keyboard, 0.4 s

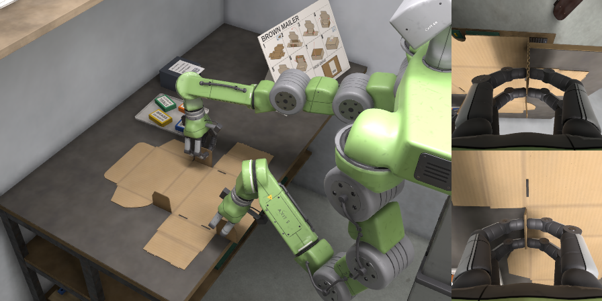R -67 1158 1297, 13 99 -8, -51 0 -86, 0, tips 18 -8 130, 18 6 130, -18 6 130, -18 -8 130. L -4 1151 1001, -32 93 19, -51 0 -86, 0, tips 18 8 130, 18 -6 130, -18 -6 130, -18 8 130. Base. Camera 1202, 0 66 75, 100 0 0

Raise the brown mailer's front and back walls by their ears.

R> s1 i1 j1 ring 0 1 -1 L> a1 w1 k1 l2 ring 0 -1 -1
